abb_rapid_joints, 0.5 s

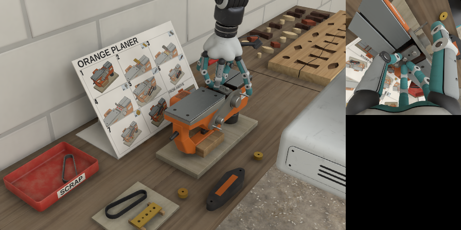R joints 20 30 119 6 26 -112, 506 -154 187, 9 1 -100, 7 100 2, 18, tips 0 -19 148, 89 -29 145, 8 14 148, -7 14 148, -90 -29 145. Torso joints 811. Base. Camera -1 673 698, 53 -65 -54, -78 -63 0
MoveAbsJ [20.4,29.8,119.4,5.6,26.0,-111.6], vmax, fine, tool0;
g_MoveTo 17.6;
Set_thumb [0.0,-19.0,148.2];
Set_index [89.5,-29.0,145.4];
Set_middle [7.6,13.7,148.1];
Set_ring [-7.5,13.8,148.0];
Set_little [-89.7,-29.0,144.6];
Set_torso [811.4];
Set_base [0.0,0.0,0.0];

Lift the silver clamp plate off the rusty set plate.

MoveAbsJ [19.3,25.8,120.4,4.9,29.0,-109.6], vmax, fine, tool0;
g_MoveTo 3.1;
Set_thumb [0.0,-8.9,143.3];
Set_index [89.3,-29.0,145.5];
Set_middle [4.0,4.9,143.7];
Set_ring [-3.9,5.0,143.6];
Set_little [-88.7,-28.7,145.1];
Set_base [0.0,0.1,0.0];
